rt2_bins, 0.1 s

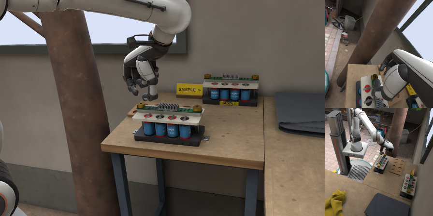R 472 -251 122, 2 3 -100, 74 67 4, 19, tips 24 38 155, 24 96 156, 9 62 105, -14 57 93, -31 55 85. Base. Camera -345 -410 438, 91 11 -39, 9 -99 -7

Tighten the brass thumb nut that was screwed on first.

0 128 129 125 128 128 132 219 128 128 128 128 128 128 128 128 128 128 128 128 128 128 128 128 128 128
